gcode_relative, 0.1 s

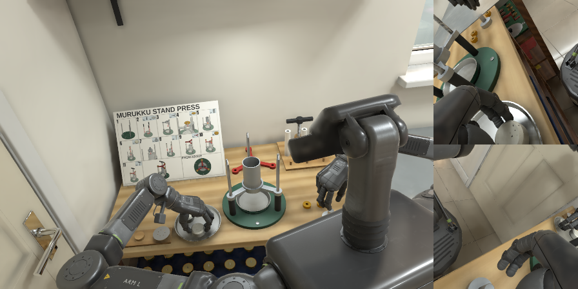R 326 -207 85, 0 0 -100, -18 98 0, 32, tips 15 23 124, 23 70 125, 6 70 125, -10 40 66, -22 39 60. L 468 200 26, 0 0 -100, 21 98 0, 40, tips 15 -20 124, 24 -74 125, 6 -75 125, -10 -40 62, -21 -39 56. Base. Camera -173 287 794, 78 -23 -58, -36 -93 -11

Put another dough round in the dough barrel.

T1 G91 G1 X0.0 Y0.0 Z0.0 A0.0 B0.0 C0.0 S31.7
T2 G91 G1 X0.0 Y0.0 Z0.0 A0.0 B0.0 C0.0 S23.9
T2 M100 (ring) 0.1 0.1 -1.7
T2 M100 (little) -0.6 -1.1 -1.6
